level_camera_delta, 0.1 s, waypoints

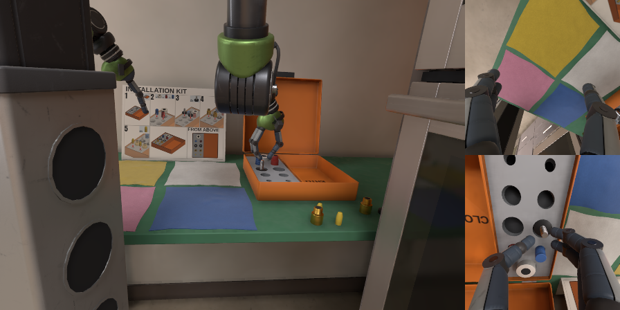R 119 241 870, -10 100 -2, -95 -10 -30, 24, tips 0 -21 146, 12 20 146, -12 20 146. L -336 110 828, 0 100 0, 83 0 56, 126, tips 0 75 145, 12 -74 147, -12 -74 147. Base. Camera 343, 1 27 96, 100 -5 0

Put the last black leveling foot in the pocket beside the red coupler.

R500497500500500499501t500500500i500500500m500501500 L500500500500500501500 B500500500
